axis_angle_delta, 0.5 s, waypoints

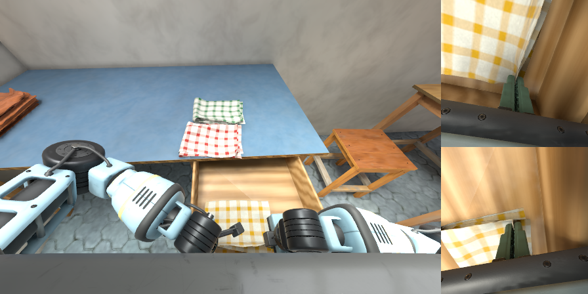R 256 -158 706, -1 4 -100, -100 -4 1, 3. L 249 34 710, 1 -4 -100, -100 -5 0, 3. Base. Head 0 52. Camera 207 0 1250, 62 0 -78, 0 -100 0

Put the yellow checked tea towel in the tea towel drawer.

right position: -0.6 -0.1 0.2; rotation: -0.03 0.43 -0.90 0.3; gripper: 2.4
left position: -0.5 -0.1 0.1; rotation: 0.87 -0.07 -0.48 0.5; gripper: 2.4
base: 0.0 0.0 0.0
head: -0.1 -0.1
